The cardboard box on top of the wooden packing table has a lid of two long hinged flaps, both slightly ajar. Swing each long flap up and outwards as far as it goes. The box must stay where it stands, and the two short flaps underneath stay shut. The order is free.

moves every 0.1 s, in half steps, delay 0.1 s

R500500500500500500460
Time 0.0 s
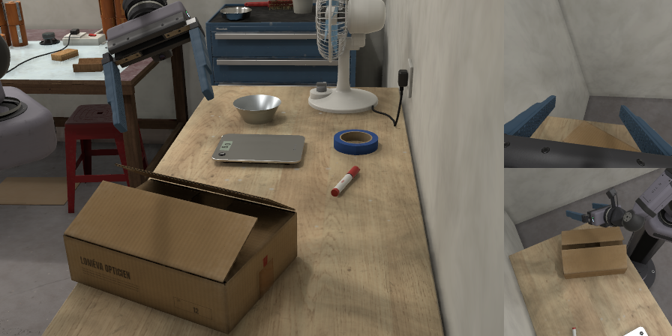C525 R466583462519556419406534501128e389501520

R501506504504492501460
R502514509507482504460
R503520513511472506460
R505526515513468507460
R504528517513466507460
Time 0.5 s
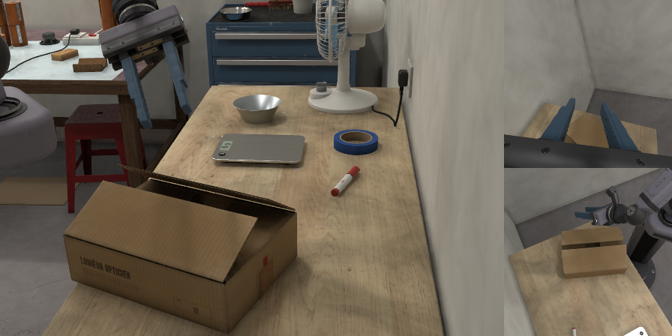C525 R466587465529561426406531488040e384501520

R506530520513464507460
R506530520511464506500
R506532520511464504500
R508534520511464504500
R508534520511464504500
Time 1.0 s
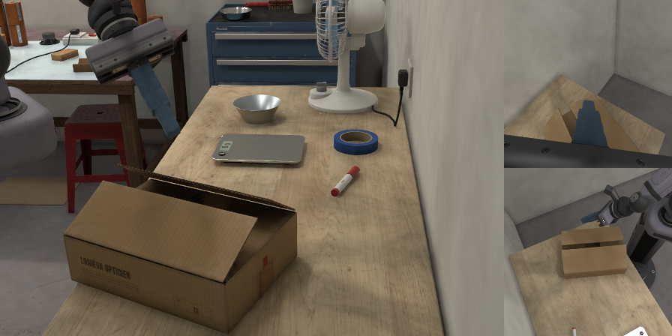C525 R468595470547570447413528460000e375500520

R510536521510464502500
R510536519510464500500
R510540519512464501500
R513540517513464499500
R515540517513464495500
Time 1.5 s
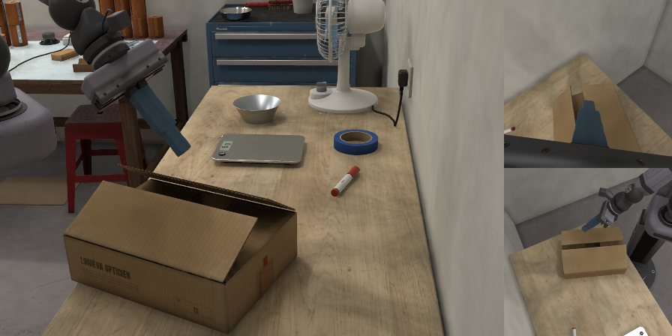C525 R471604474559575470428531438000e377500520

R517540516512466490500
R518536512512470490500
R516530510512474490500
R509520506508482491500
R503508503
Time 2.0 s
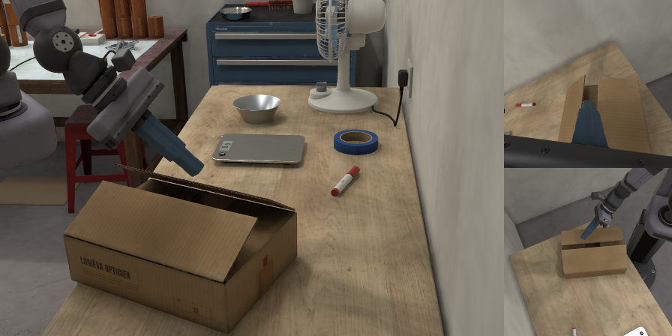C525 R475615478570572500454544423000e390503509

hold
hold
R500502498
R510518494
R523534491502500500500
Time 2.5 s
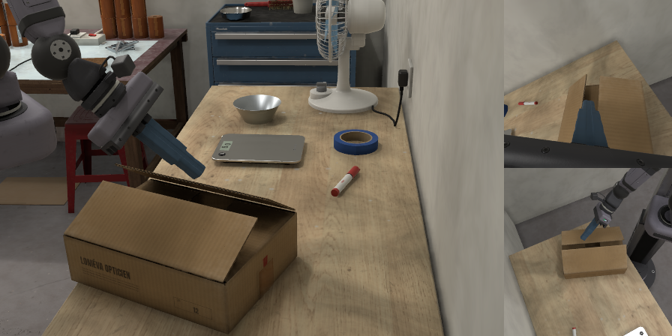C525 R475616478571571501456545422000e392503506

R532540493
R536540495
R537540500
R537538500
R535536499
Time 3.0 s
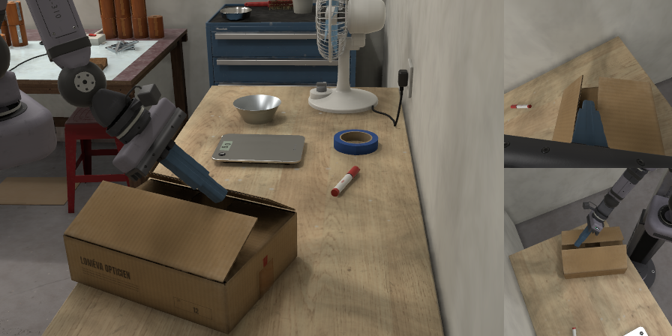C525 R485627477570571502456546423000e404509498

R533528501
R523504509498498498500
R515480516497496495500
R511466523495496493500
R514460528496498491500
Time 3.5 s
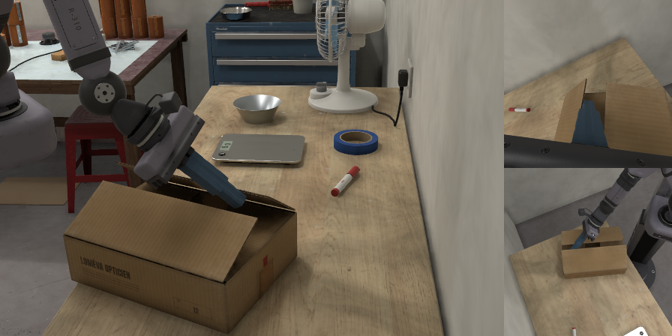C525 R492629479572569502458546421000e411513497

R521456537498500491500
R527454547498504489500
R530458551501510488500
R528468549502514490500
R527480547504516493500
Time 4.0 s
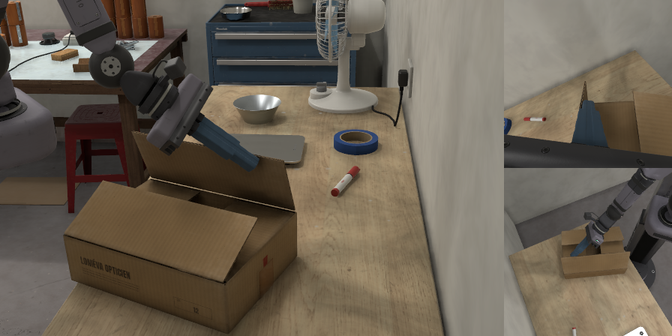C525 R498617491578562497459548423000e407508507

R527488547504518493500
R527496547505518495500
R527504547504516499500
R527512547506516501500
R528518549508518502500
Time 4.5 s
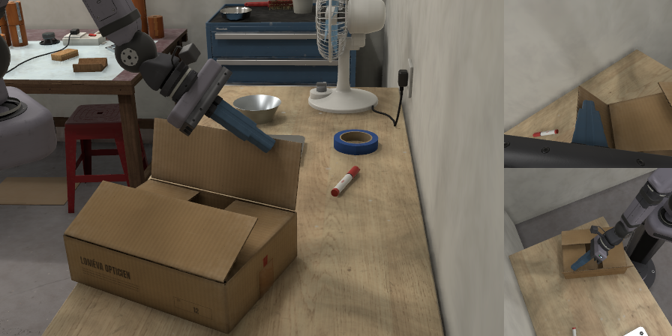C525 R506616504579560487449553432000e409508516

R530528551507518504500
R528536551507516506500
R523536544
R519530533503504503500
R514524521
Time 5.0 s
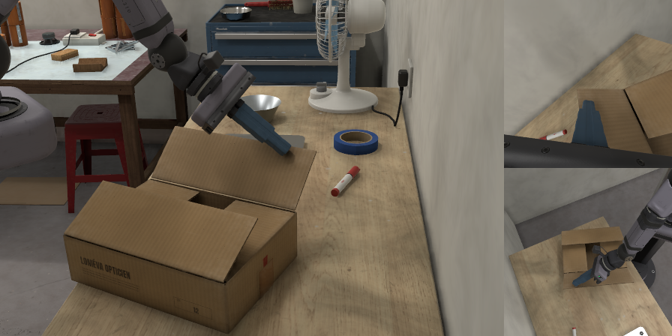C525 R513624518575563481439555442000e419514525

R506516511
R494500490502508500500
R481488467504518499500
R470488449505528497500
R464492437503534497500
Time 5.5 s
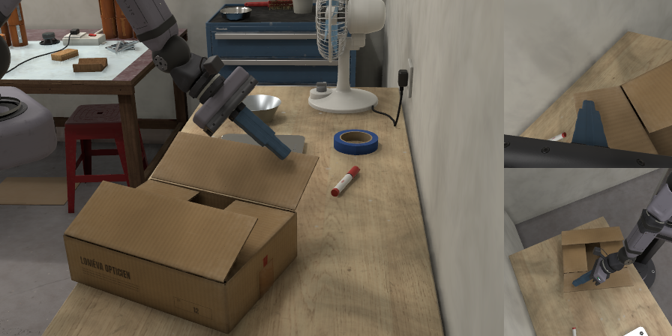C525 R512625515573564475434556450000e421516527

R463500433502534498500
R465504433502534498500
R465508435502536498500
R464512437502536500500
R466514439500534500500
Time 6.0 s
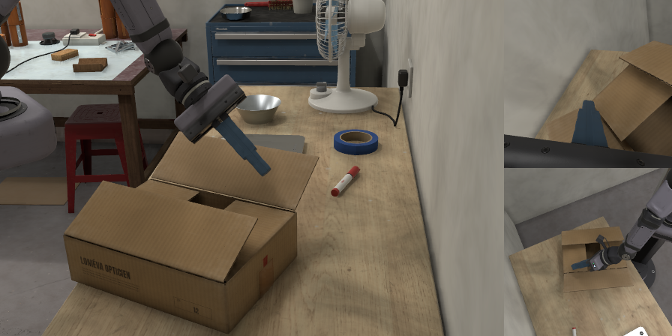C525 R502626497563564455423559476000e420515525

R466516439500534500500
R468516442500536500500
R469518446500534500500
R473520455500530500500
R479518463500524500500
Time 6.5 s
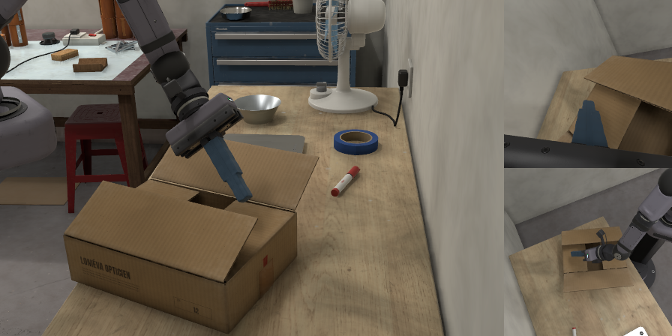C525 R494630483547564439419559500000e424518523

R488510479500514502500
hold
hold
hold
R496512491
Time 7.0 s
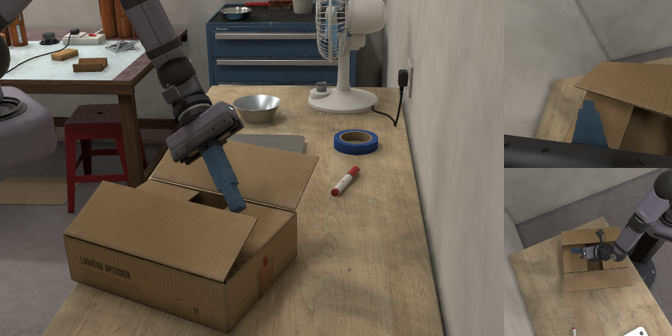C525 R491633478539564434420559510000e427520522

R490522481
R487524477
R488518479500500498500
R491498484499500496500
R492476488499502496500
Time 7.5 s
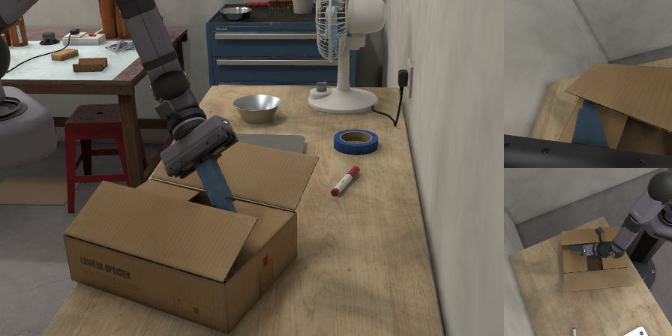C525 R488637473539564434420559510000e429522520

R493462486499502494500
R490456481499502494500
R485450474499500496500
R479444465497496497500
R472444449492490500500
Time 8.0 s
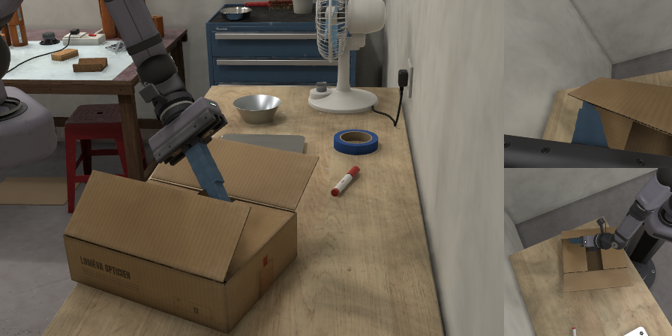C525 R485625467542561433423563509000e421516517

R464452437489486506500
R458464428487482512500
R455478423486480517500
R454498420488482520500
R456516421491484523500
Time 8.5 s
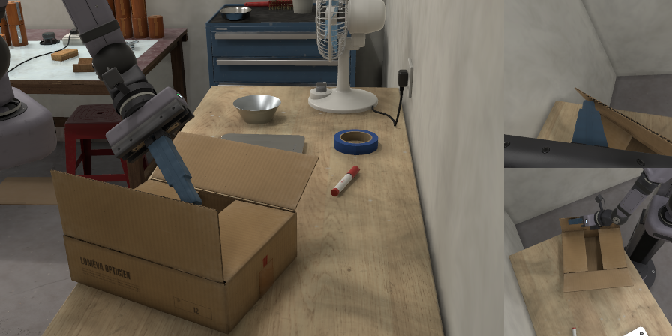C525 R474616448547558434417555490000e407508509

R458532428493490521500
R463538437496494518500
R471536453499498514500
R481528465500502508500
R487520477501504504500
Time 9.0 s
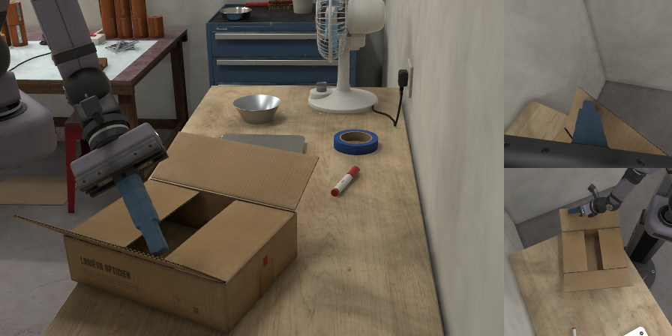C525 R464624431542563435410540482000e407511498

R491512484500504502500
R495506493
hold
hold
hold
R506474520504490501500
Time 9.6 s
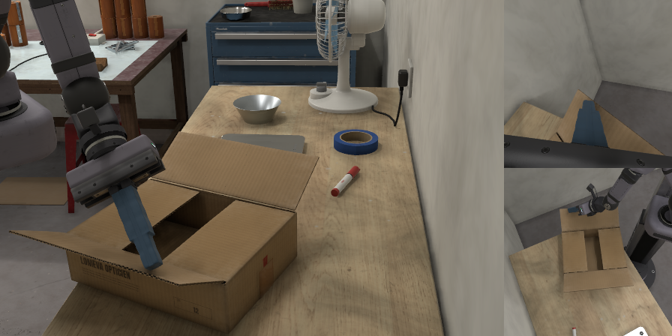C525 R463627428540564434409539483000e409513495

R514448540506480501540
R516438557508474502540
R519440565507470504540
R516444567505468507540
R516446569502466509540
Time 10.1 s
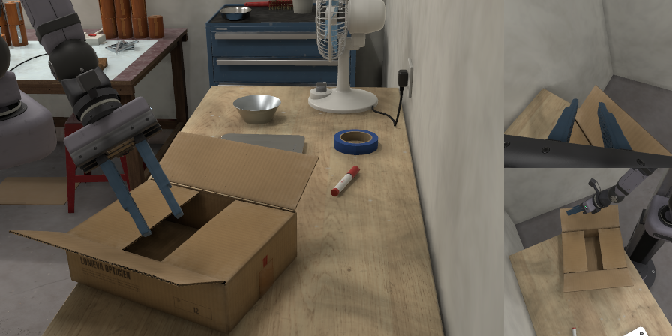C525 R466614439550568445413539469040e396505505

R514450568500468508540
R513456564498470510540
R512468548498476508521
R510480531499484506500
R509484524499488504500
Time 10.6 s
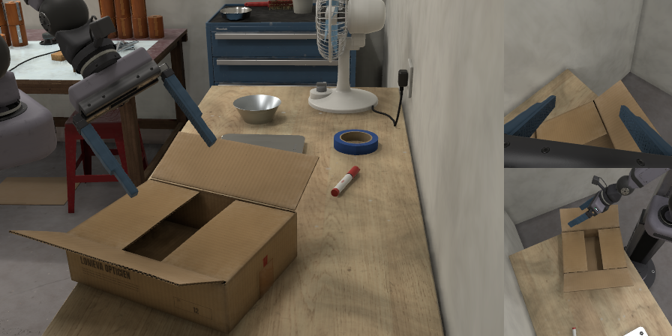C525 R469602456557572460422531445128e381501517

R507484524497490503500
R505484524497490503500
R505486526497490505500
R508480530496486507500
R507478534494486507500
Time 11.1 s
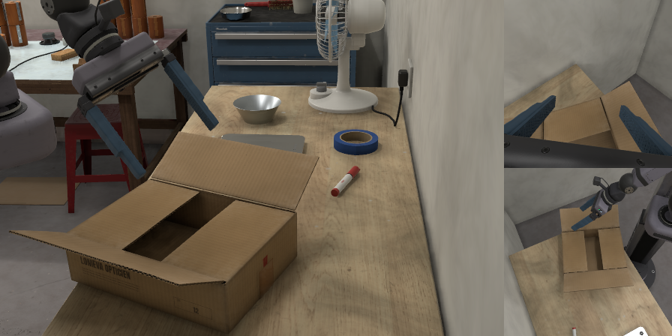C525 R470598462558573465428527436128e377500520

R504486521497490503500
hold
R502502500
hold
hold
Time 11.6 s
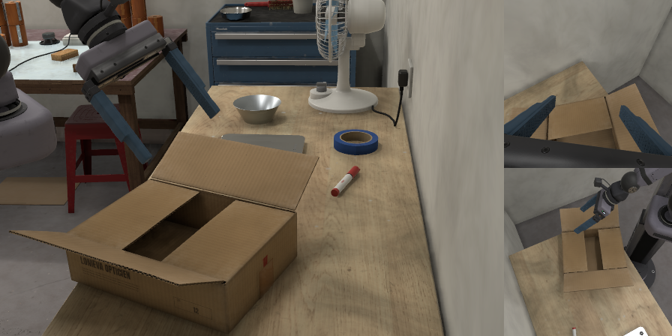C525 R471595467558574467432523430128e374500521

hold
hold
hold
hold
hold
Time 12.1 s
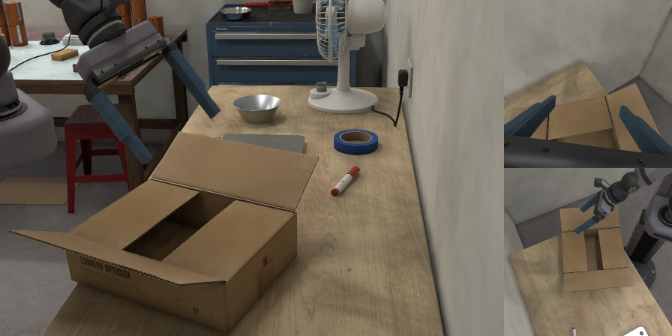C525 R471595467558574467432523430128e374500521

hold
hold
hold
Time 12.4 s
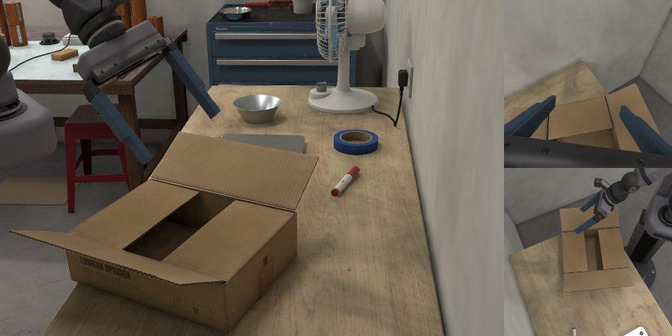C525 R471595467558574467432523430128e374500521

hold
hold
hold
hold
hold
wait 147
done
